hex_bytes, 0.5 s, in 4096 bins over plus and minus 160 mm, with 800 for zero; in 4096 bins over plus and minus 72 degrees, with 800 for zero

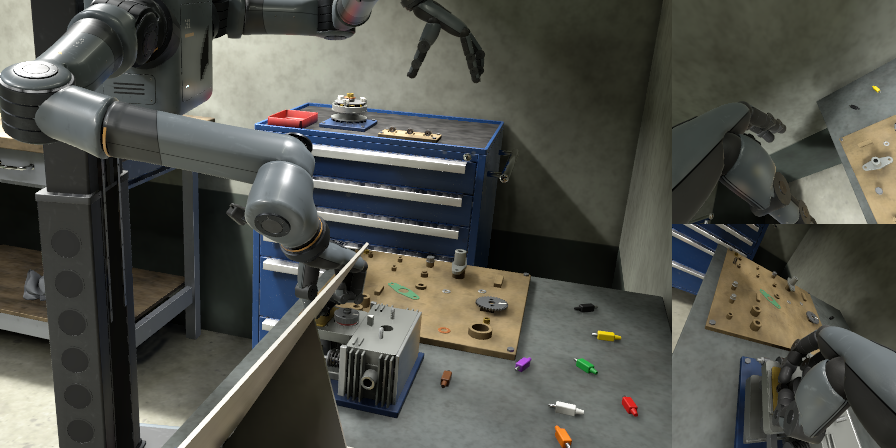R 8 446 933, 1 100 5, 72 -4 70, 0, tips 17 35 107, 25 57 109, 6 44 70, -13 40 62. L 211 159 1391, 0 100 0, -100 0 9, 96, tips 17 13 122, 29 -106 123, 6 -107 125, -18 -107 121. Base. Camera 522, 1 32 95, 100 -4 0

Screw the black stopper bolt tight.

8037F87ED7EC7F29A0FB47E378F81F80185982D8008018177FF800817800800800800800800000800800800800800800800800800800800800800800800
